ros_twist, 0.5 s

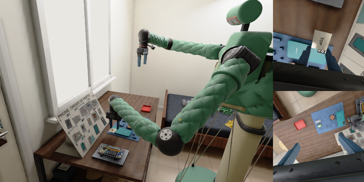R 681 81 504, 0 0 -100, 0 100 0, 110. L 747 369 77, 0 0 -100, 99 13 0, 42. Camera 262 1160 720, 36 -86 -36, -91 -41 6

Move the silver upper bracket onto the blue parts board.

right_twist: {linear: {x: -0.001, y: -0.001, z: 0.000}, angular: {x: 0.00, y: 0.00, z: 0.00}}
right_gripper: {position: 0.110}
left_twist: {linear: {x: 0.043, y: -0.238, z: -0.008}, angular: {x: 0.00, y: 0.00, z: -0.02}}
left_gripper: {position: 0.026}
